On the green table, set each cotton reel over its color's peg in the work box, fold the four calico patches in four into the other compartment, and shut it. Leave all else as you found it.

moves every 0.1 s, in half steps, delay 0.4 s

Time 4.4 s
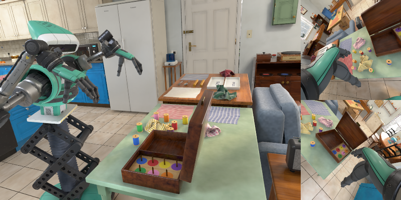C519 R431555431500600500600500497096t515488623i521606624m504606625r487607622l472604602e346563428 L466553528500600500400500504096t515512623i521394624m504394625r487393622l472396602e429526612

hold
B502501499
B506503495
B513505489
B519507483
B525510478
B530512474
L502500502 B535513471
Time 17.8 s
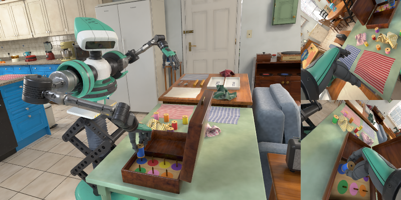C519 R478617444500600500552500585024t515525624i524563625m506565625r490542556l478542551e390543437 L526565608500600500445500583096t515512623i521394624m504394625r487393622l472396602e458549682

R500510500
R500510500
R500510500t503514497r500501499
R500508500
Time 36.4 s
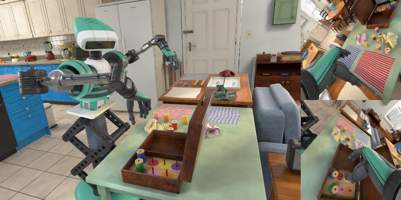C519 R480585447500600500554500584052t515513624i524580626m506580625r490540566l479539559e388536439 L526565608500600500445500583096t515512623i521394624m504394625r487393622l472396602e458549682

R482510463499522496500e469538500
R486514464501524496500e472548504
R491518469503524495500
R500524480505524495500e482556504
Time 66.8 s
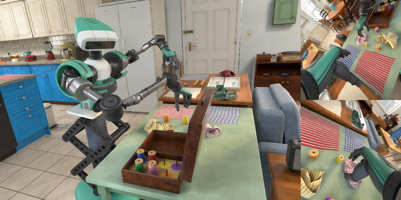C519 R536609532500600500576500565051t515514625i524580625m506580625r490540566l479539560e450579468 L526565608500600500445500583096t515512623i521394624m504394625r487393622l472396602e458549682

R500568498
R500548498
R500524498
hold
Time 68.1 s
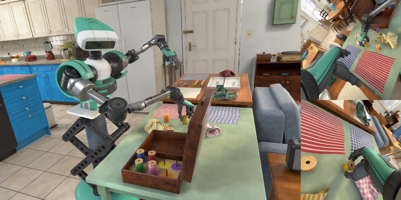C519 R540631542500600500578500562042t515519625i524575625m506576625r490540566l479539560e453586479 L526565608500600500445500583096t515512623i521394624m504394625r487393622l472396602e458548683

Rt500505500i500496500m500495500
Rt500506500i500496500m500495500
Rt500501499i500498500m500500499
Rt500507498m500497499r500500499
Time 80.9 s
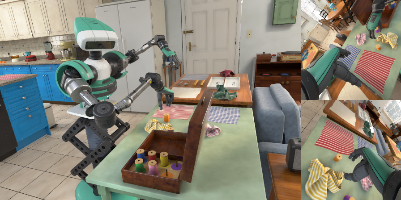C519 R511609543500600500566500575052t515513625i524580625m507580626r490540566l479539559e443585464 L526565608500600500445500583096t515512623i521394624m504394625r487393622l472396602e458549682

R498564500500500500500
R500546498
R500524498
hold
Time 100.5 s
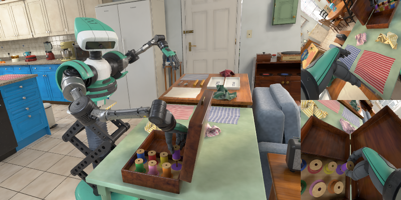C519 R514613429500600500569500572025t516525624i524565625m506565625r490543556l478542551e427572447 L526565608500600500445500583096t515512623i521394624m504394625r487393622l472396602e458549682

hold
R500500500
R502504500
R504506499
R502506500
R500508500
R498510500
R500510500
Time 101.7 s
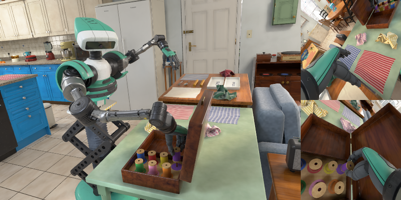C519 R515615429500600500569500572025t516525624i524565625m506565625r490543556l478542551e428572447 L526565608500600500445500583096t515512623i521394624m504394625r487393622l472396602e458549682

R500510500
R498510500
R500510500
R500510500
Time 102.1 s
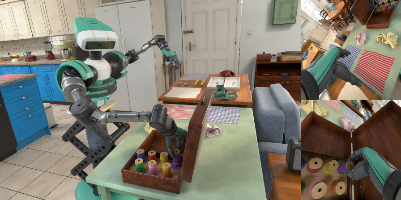C519 R515617429500600500569500572025t516525624i524565625m506565625r490543556l478542551e428573447 L526565608500600500445500583096t515512623i521394624m504394625r487393622l472396602e458549682

R500510500
R500512500
R500512500
R500508500
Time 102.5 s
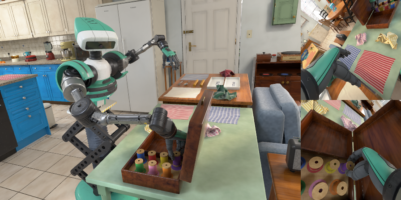C519 R515620429500600500569500572025t516525624i524565625m506565625r490543556l478542551e428574448 L526565608500600500445500583096t515512623i521394624m504394625r487393622l472396602e458549682

hold
hold
R498502500t500507499i500496499m500497499
Rt499500500i500499500m500499500
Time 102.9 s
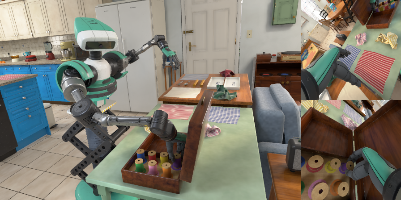C519 R515622429500600500569500572025t516525624i524565625m506565625r490543556l478542551e428575448 L526565608500600500445500583096t515512623i521394624m504394625r487393622l472396602e458549682

Rt500499500i500501500m500501500
Rt500499500i500502500m500502500
Rt500498500i500503500m500502500
Rt500498500i500503500m500503500
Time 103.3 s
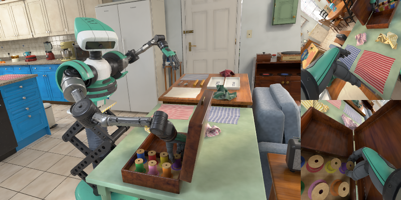C519 R515622429501600500569500572025t516524624i524565625m506565625r490543556l478542551e428575448 L526565608500600500445500583096t515512623i521394624m504394625r487393622l472396602e458549682

Rt500494500i500509500m500508500r500499502l500498502
Rt500496500r500498506l501497503
Rl501498505
Ri500501500l500500504
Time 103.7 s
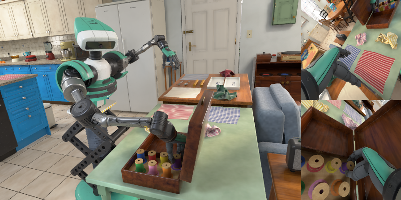C519 R515623429500600500569500572030t515522624i524568626m506567625r490543556l478542551e428575448 L526565608500600500445500583096t515512623i521394624m504394625r487393622l472396602e458549682

Rr500500502l500500503
Rr500500502
Rr500500502l500500502
Rr500500502
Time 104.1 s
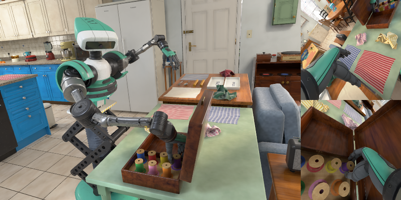C519 R515623429500600500569500572042t515518624i524576626m506575625r490541562l479539555e428575448 L526565608500600500445500583096t515512623i521394624m504394625r487393622l472396602e458549682

Rr500500502l500500502
Rl501500501
hold
R500488500t500501500i500499500m500499500
R500468500e501482494
R498442502t500501500e494476489
R494422509500504500500e483476485
R484426522500512500500e459490478
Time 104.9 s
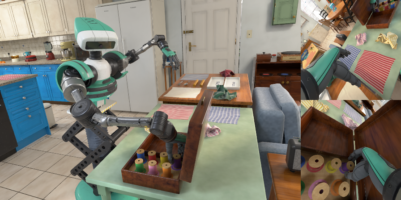C519 R515623429500600500569500572042t515518624i524575626m506575625r490541566l479539559e428575448 L526565608500600500445500583096t515512623i521394624m504394625r487393622l472396602e458549682

R474442542500524500500e429500472
R463466557500532500500
R458476564502534500500
R459484566502534500500
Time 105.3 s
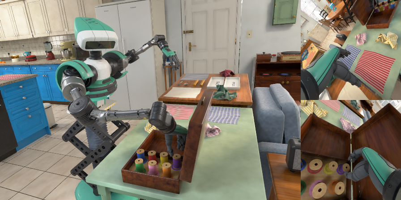C519 R514612429500600500570500572040t515519624i524574626m506574625r490541566l479539559e426571446 L526565608500600500445500583096t515512623i521394624m504394625r487393622l472396602e458548683

R461484568502532500500
R461484568502532500500
R461484568502534500500
R462486563500532500500
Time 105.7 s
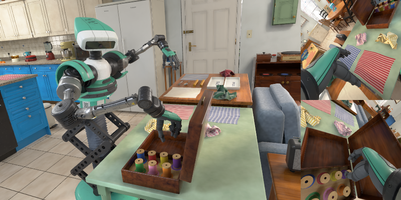C519 R507603440500600499583500556040t515519624i524574626m506574625r490541566l479539559e409571440 L526565608500600500445500583096t515512623i521394624m504394625r487393622l472396602e458549682

R465486558500530500500
R471488547502526500500
R479490535502518502500
R488494523502512502500
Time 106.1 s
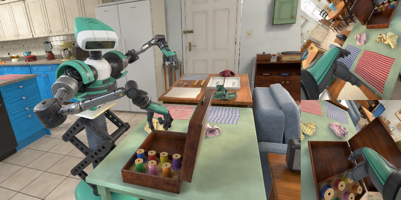C519 R499600454501600500594499535040t515519624i524574626m506574625r490541566l479539559e395567438 L526565608500600500445500583096t515512623i521394624m504394625r487393622l472396602e458549682

hold
R498500500
hold
hold
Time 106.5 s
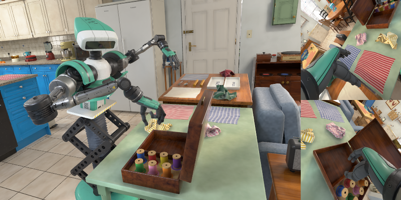C519 R493598464501600500599499517040t515519624i524574626m506574625r490541566l479539559e389563438 L526565608500600500445500583096t515512623i521394624m504394625r487393622l472396602e458548682

B500503500
B500510500
B501521500
B501533500
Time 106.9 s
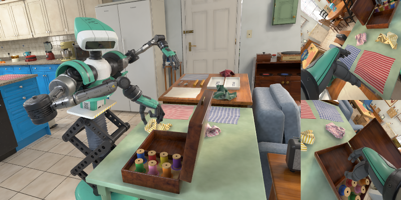C519 R492597466500600500599500515040t515519624i524574626m506574625r490541566l479539559e388563438 L526565608500600500445500583096t515512623i521394624m504394625r487393622l472396602e458549682

R504496509498500500500 B501543500
B501550500
B501555500
B501557500
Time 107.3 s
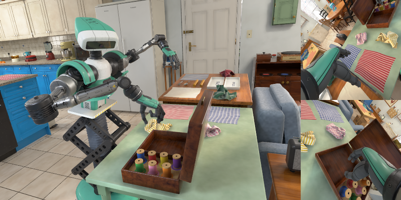C519 R493598468500600501599499515040t515519624i524574626m506574625r490541566l479539559e390563441 L527564610501600500445500583096t515512623i521394624m504394625r487393622l472396602e460549686

B501557500
B501554500
B501549499
B501542499
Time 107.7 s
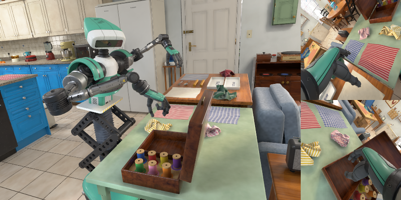C519 R501597488500600500599500515040t515519624i524574626m506574625r490541566l479539559e398563460 L535565630500600500445500583096t515512623i521394624m504394625r487393622l472396602e467548705

B501533500
R497502495 B501522501
B500510500
hold
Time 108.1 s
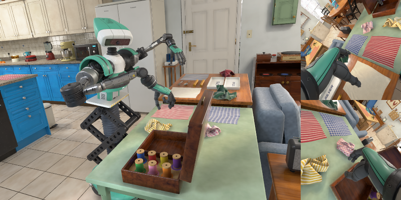C519 R510597510500600500599500515040t515519624i524574626m506574625r490541566l479539559e406563481 L544565652500600500445500583096t515512623i521394624m504394625r487393622l472396602e476549726

hold
hold
hold
hold
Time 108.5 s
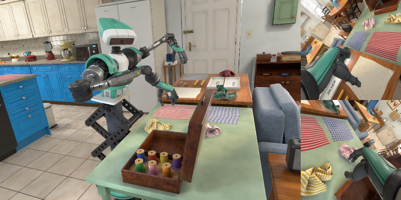C519 R514597519500600500599500515040t515519624i524574626m506574625r490541566l479539559e410563490 L548565662500600499445501583096t515512623i521394624m504394625r487393622l472396602e480549735

hold
hold
hold
hold
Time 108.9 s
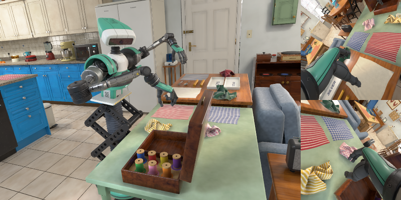C519 R513597518500600500599500515040t515519624i524574626m506574625r490541566l479539559e410563490 L548565660500600500445500583096t515512623i521394624m504394625r487393622l472396602e480548735

hold
hold
Li501500500r500505501
Lm501500500r500528499l501515506
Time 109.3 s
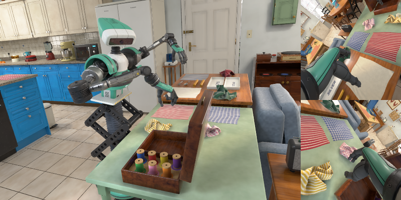C519 R514597518500600500599500515040t515519624i524574626m506574625r490541566l479539559e410563490 L548565660500600500445500583096t515512623i521394624m504394625r487393622l472396602e480549735

Li502500500m502500500r501560477l505546502
Lr502557452l507562477
Lr505530449l506545454
Ll504516459
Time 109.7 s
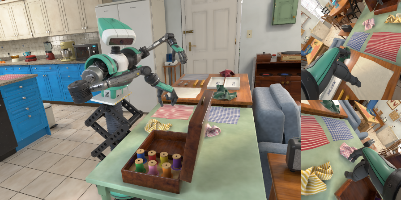C519 R514597518500600500599500515040t515519624i524574626m506574625r490541566l479539559e410563490 L548565660500600500445500583096t515512623i521394624m504394625r488394622l472396602e480549735

Lr500500490l501500482
Ll500498495
R502502508500502500500 L499506494500498500500t500496501i500507501m500504500r500500499l500499497
R503506526500508500500 L496520482500492500500t500490501i500513501m500510500
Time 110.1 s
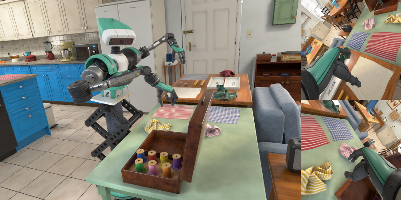C519 R514597518500600500599500515040t515519624i524574626m506574625r490541566l479539559e410563490 L548565660500600500445500583096t515512623i523394624m506394625r490460577l478461581e480549735

R506510546500514500500 L493540467500484500500t500489501i501514500m500512500
R508514568500520500500 L489558449500476500500t500487500i501511500m500512500
R509518582500522500500 L485570440500472500500t500488500i500512500m500512500
R510520588500524500500 L484574436500472500500t500488500i500513500m500512500
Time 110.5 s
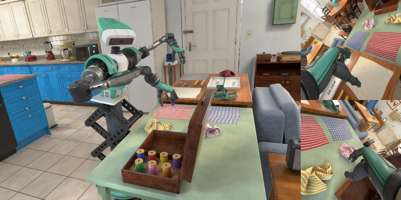C519 R514598519500600500599500514040t515519624i524574626m506574625r490541566l479539559e410563490 L548565660500600500444500583096t515511623i523397625m506395625r490460567l478461561e480548735

R510520588500526500500 L486574435500472500500t500487500i500511500m500512500
R510520588500526500500 L486576435500470500500t500489500i500505500m500511500
R510520588500524500500 L486574435500470498500t500497500i500503500m500505500
R510520588500524500500 L486574435500470498500t500498500m501503500
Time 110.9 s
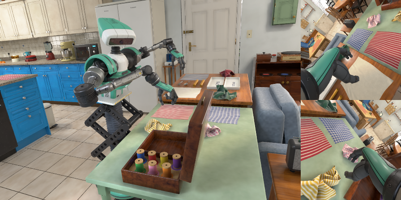C519 R515601532500600500600500501040t515519624i524574626m506574625r490541566l479539559e417569491 L546576651500600500432500573068t515495624i524414625m506411625r490460566l478461560e481549735

R510522586500524498500 L487574437500472500500t500496500i500503500m500503500r500500499l501500500
R510530584500524500500 L488576441500472500500t499500500i500501500m500501500r500500499
R509544574500520500500e562534552 L487580448500476500500t500499500r500501500e560538446
R508562556500514500500e535530540 L489586457500482498500i500499500r500500501
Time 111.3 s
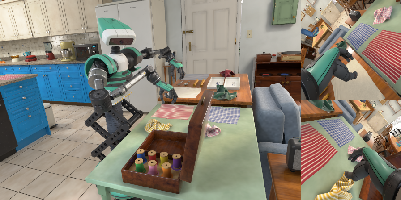C519 R517605550500600500599500483040t515519624i524574626m506574625r490541566l479539559e434580497 L543592637500600500418500558043t515483624i524425625m506424625r490460566l478461560e491551730

R505572536 L491588469500490498500
R505574522500502500500 L492586479
R504566511 L495574487
R503552505 L497556495
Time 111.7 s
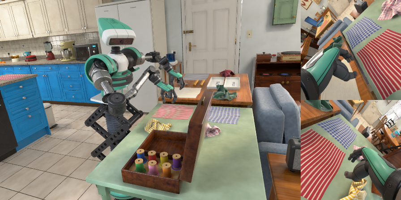C519 R519612567500600500594500467040t515519624i524574626m506574625r490541566l479539559e449588508 L540609625499600500409499541041t515482624i524427625m506426625r490460566l479461560e506559720

R501534504 L497538497
R500516502
L500504500500498500500
hold
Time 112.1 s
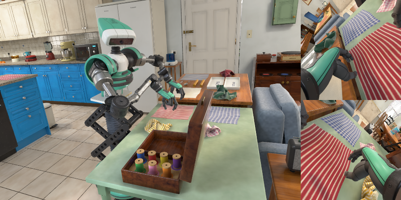C519 R520627573500600500593500464040t515519624i524574626m506574625r490541566l479539559e450594512 L538626619500600500407500537041t515481624i524426625m506425625r490460567l479461560e510567714

hold
hold
hold
hold
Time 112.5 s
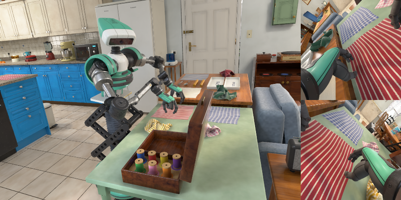C519 R521631573500600500593500464040t515519624i524574626m506574625r490541566l479539559e449596513 L538631619500600500407500537041t515481624i524426625m506425625r490460567l479461560e510569713

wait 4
R498506498 L498506500
R495514497 L498512500
R493518497 L498516498
R495516497 L500516498
R495514497 L500516498
R495514497 L500514498
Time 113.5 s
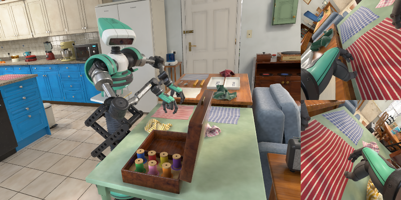C519 R520632573500600500593500464040t515519624i524574626m506574625r490541566l479539559e448596513 L538632619500600500407500536041t515481624i524426625m506425625r490460567l479461560e510570713

R496510499 L500510498
hold
hold
hold
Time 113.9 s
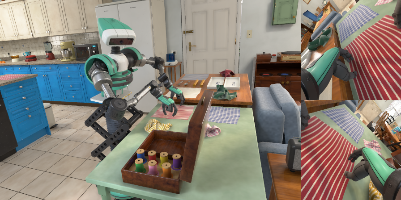C519 R519635572500600500593500464040t515519624i524574626m506574625r490541566l479539559e446597512 L538636619500600500407500536041t515481624i524426625m506425625r490460567l479461560e510571713

R500500500
R500502500 L498502500
R500504500 L498504500
R500506500 L500506500
R500506500 L500506500
R500506500
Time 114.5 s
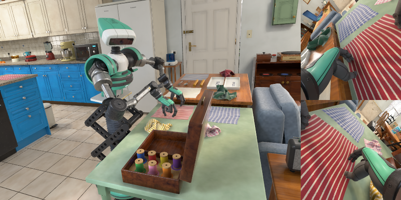C519 R519637572500600500593500464040t515519624i524574626m506574625r490541566l479539559e446597512 L538637618500600500407500536041t515481624i524426625m506425625r490460567l479461560e510572712

hold
R500506498 Li500499500
hold
Ri499500500
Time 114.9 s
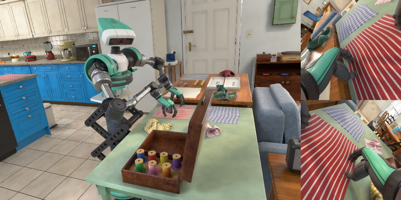C519 R519637572500600500593500464040t515519624i524574626m506574625r490541566l479539559e445597512 L538637618500600500407500536040t515481624i524426625m506426625r490460567l479461560e510572712

Lm501500500
R500504498
hold
Li500499501m500500501
Ri500500499
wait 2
Rt500502500i500499500m500498500 Lt500498500i500503500m500503500
Rt500505500i500497501m500495500 Lt500495500i500506500m500506500
Li500506500
Ri500496500m500495500 Lt500495500i500507500m500506500
R502506500t500505500i500495500m500495500 Lt500496500i500507500m500506500
Ri500495500m500495500 Lt500496500i500507500m500506500
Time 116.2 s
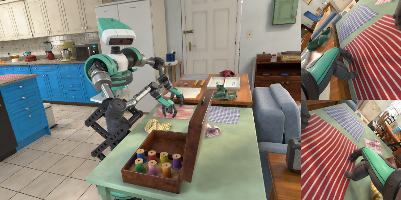C519 R519637572500600500593500464040t515519624i523574625m506574625r490541566l479539559e445597512 L538637618501600500407501536039t515480624i523427626m507427626r490460567l479461560e510572712

Rt500505500i500495500m500495500 L498506502t500495500i500507500m500506500
R500504498t500506500i500495500m500495500 Lt500495500i500507500m500506500
Rt500506500i500495500m500495500 Lt500495500i500507500m500506500
Rt500506500i500495500m500495500 L498506500t500495500i500507499m500506500
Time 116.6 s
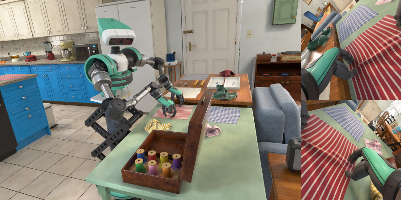C519 R519637572500600501593500464031t515522624i523569625m506567625r490541566l479539559e445597512 L538637618501600500407501536026t515475624i524434626m507435626r490460567l479461560e510572712

Rt500507500i500495500m500495500 Lt500495500i500508499m500506500
Rt501507500i500495500m500495500 Lt500495500i500507500m500506500
Rt501507500i500494500m500495500 Lt500494500i500506500m500506500
Rt501508499i500494500m500495500 Lt500494500i499505499m500506500
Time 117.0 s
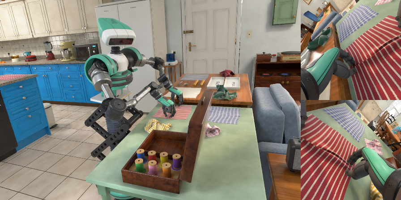C519 R519637573500600501593500464021t515526625i523563626m506561625r490541566l479539559e445597512 L538637618501600499407501536012t515469625i524442626m507442626r490460567l479461560e510572712

Rt500508499i500494500m500494500 Lt500493499
Rt500507499i500494499m500494499 Lt500495499i499501500m499503499r500500499
Rt500506500i500493499 L500506502t500490497i499503499m499505497l500500499
Rt500505499i500497499m500498499 Lt501486495i498506498m499507496r500500497l500500497
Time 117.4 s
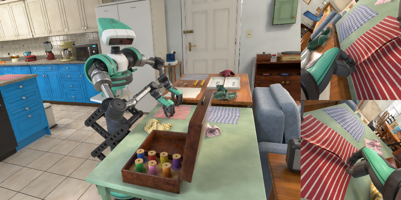C519 R518637573500600501593500464009t515532625i523557626m506555626r490541566l479539559e445597512 L538637618500600500407500536000t515465625i524450626m507450626r490460567l479461560e510572712

Rt501510497i498495498m499495498r500500499l500500499 L500504502t501485495r500500497
Rt501515495i498493498m499491497r500500497l500500497 Lr500500497l501500497
Rt501516495m499491496 Lr500500497
R500504498r500500497l501500497 L500506500r500500497l501499498
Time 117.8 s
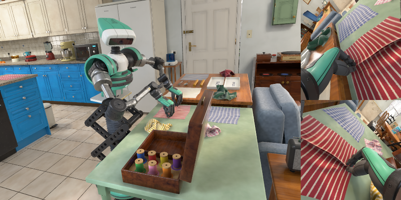C519 R519637572500600500593500464000t515536625i524551626m507550626r490541566l479539559e445597512 L538637618500600500407500536000t515464626i524451625m507452626r490460566l479461559e510572712

Rr500500497 Lr500500497l500500498
R500506498l501501498 Lr500500497l500500498
Rr500500497l500500498 Ll500500498
Rl500500498 Lr500499498l500499498
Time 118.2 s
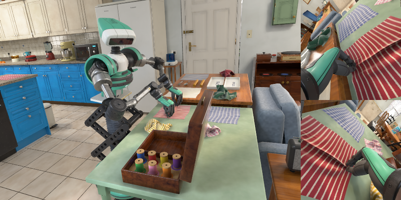C519 R519637572500600500593500464000t515536626i524549625m507549626r490541563l479539557e445597512 L538637618500600500407500536000t516463625i524452625m507452626r490460562l479460556e510572712

Rr500501497l500500498
Rl500501498 Lr500499499l500499499
Lr500499499l500499499
Rr499501499l500501499
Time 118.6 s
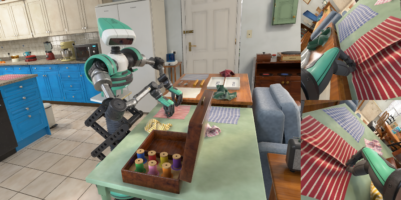C519 R519637572500600500593500464000t515536626i525548625m507549626r490541560l479540554e445597512 L538637618500600500407500536000t516463625i524452625m507452626r490460559l479460553e510572712

R500504498l500501499 Lr499499499
Rr500501499 Lr499499499
R500506498r500501499 Lr499499499
L500504502r500499499
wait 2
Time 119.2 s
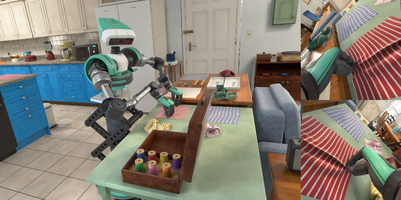C519 R519637572500600500593500464000t515536626i525548625m507549626r490542556l478541551e445597512 L538637618500600500407500536000t516463625i524452625m507452626r490458556l478458551e510572712

L500506500r500499500
hold
R500504498
hold
R500506498
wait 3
R500496498t502518494i497493498m499492496 L500496502t501483495i498506498m498508496
R500484498t502522492i496492496m499490494 L500484502t501479493i497508497m498509495
R500468498i496491496 L500470500t501479492
R498458498 L498458500i498509496m498510494
R496456499498502500500t502523492 L496454501500502500500
R493456497 L496456499m497509495
